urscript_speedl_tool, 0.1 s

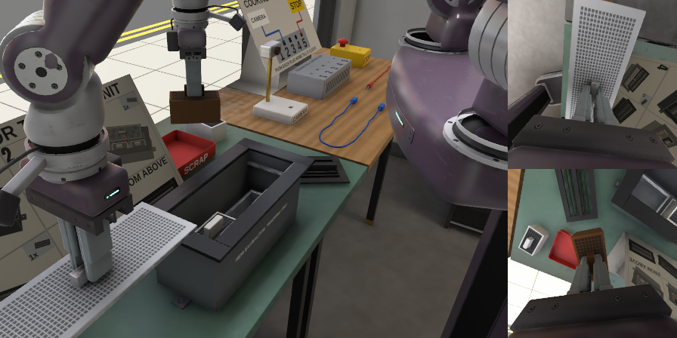R -107 328 833, 1 100 0, 15 -1 -99, 12. L -161 339 350, -1 100 0, -87 -1 50, 11. Base. Camera 549, 2 52 85, 100 -4 0

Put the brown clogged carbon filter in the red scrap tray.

speedl(in_tool([-0.072, -0.112, 0.108, 0.03, 0.02, 0.66]), a=5) # right
rq_move(255) # right
speedl(in_tool([0.000, 0.000, 0.000, 0.00, 0.00, 0.00]), a=5) # left
rq_move(255) # left
set_base([0.000, 0.000, 0.00])
